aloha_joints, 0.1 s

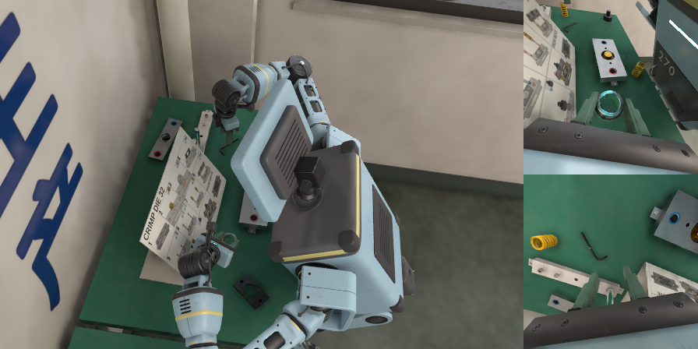R joints 152 70 -99 119 -73 101 -164, 420 -342 980, 0 0 -100, -56 83 0, 43. L joints 120 53 -78 128 -50 58 -45, 345 64 977, -31 -73 -61, -93 38 2, 44. Torso joints 324. Base. Camera 242 733 2260, 2 -59 -81, -99 -12 6
[2.102, 0.927, -1.368, 2.228, -0.868, 1.017, -0.780, 0.40, 2.645, 1.218, -1.735, 2.079, -1.269, 1.758, -2.857, 0.39, 0.324, 0.000, 0.000, 0.000]

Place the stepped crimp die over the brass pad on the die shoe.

[2.119, 0.771, -1.410, 2.234, -0.958, 0.921, -0.674, 0.31, 2.645, 1.218, -1.735, 2.079, -1.269, 1.757, -2.857, 0.39, 0.325, 0.000, 0.000, 0.000]
